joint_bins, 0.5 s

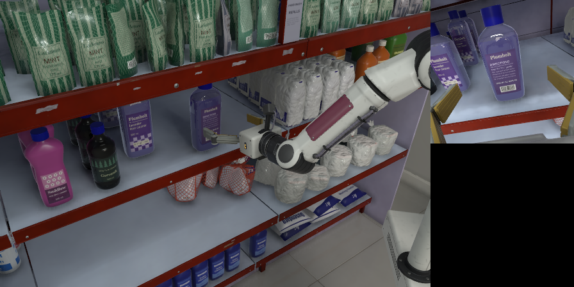R joints -93 33 109 59 -59 -32, 188 677 1086, 70 71 -14, 71 -70 0, 142. Camera -740 520 1600, 83 17 -52, 20 -98 0

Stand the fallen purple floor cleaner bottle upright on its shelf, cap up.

done
